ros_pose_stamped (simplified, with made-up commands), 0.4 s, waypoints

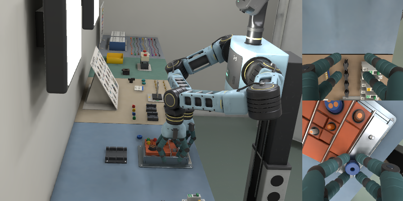R 299 30 955, 0 0 -100, -85 -53 0, 9, tips 19 -12 131, 19 13 131, -19 13 131, -19 -13 131. L 383 295 1052, 0 0 -100, -100 1 0, 37, tips 19 27 131, 19 -26 131, -19 -27 131, -19 26 131. Base. Camera 567 1490 1722, -8 -93 -36, -100 6 6
right_pose: {position: {x: 0.2989, y: 0.0300, z: 0.9551}, orientation: {x: 0.874, y: -0.486, z: 0.000, w: 0.002}}
right_gripper: {position: 0.0086}
right_thumb: {thumb_x: 0.0185, thumb_y: -0.0121, thumb_z: 0.1314}
right_index: {index_x: 0.0186, index_y: 0.0127, index_z: 0.1312}
right_middle: {middle_x: -0.0186, middle_y: 0.0125, middle_z: 0.1312}
right_ring: {ring_x: -0.0186, ring_y: -0.0127, ring_z: 0.1312}
left_pose: {position: {x: 0.3831, y: 0.2947, z: 1.0519}, orientation: {x: 0.705, y: -0.710, z: 0.000, w: 0.003}}
left_gripper: {position: 0.0369}
left_thumb: {thumb_x: 0.0186, thumb_y: 0.0266, thumb_z: 0.1311}
left_index: {index_x: 0.0186, index_y: -0.0265, index_z: 0.1310}
left_middle: {middle_x: -0.0186, middle_y: -0.0271, middle_z: 0.1313}
left_ring: {ring_x: -0.0186, ring_y: 0.0264, ring_z: 0.1308}
base: {forward: 0.0000, left: 0.0000, turn_left: 0.000}

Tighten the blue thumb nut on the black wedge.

right_pose: {position: {x: 0.2987, y: 0.0301, z: 0.9549}, orientation: {x: 1.000, y: -0.017, z: 0.000, w: 0.001}}
right_gripper: {position: 0.0085}
right_thumb: {thumb_x: 0.0185, thumb_y: -0.0125, thumb_z: 0.1314}
right_index: {index_x: 0.0186, index_y: 0.0133, index_z: 0.1311}
right_middle: {middle_x: -0.0186, middle_y: 0.0126, middle_z: 0.1313}
right_ring: {ring_x: -0.0186, ring_y: -0.0124, ring_z: 0.1311}
left_pose: {position: {x: 0.3830, y: 0.2946, z: 1.0520}, orientation: {x: 0.705, y: -0.710, z: 0.000, w: 0.003}}
left_gripper: {position: 0.0374}
left_thumb: {thumb_x: 0.0186, thumb_y: 0.0268, thumb_z: 0.1312}
left_index: {index_x: 0.0186, index_y: -0.0269, index_z: 0.1311}
left_middle: {middle_x: -0.0186, middle_y: -0.0270, middle_z: 0.1314}
left_ring: {ring_x: -0.0186, ring_y: 0.0258, ring_z: 0.1307}
base: {forward: 0.0001, left: 0.0000, turn_left: 0.000}
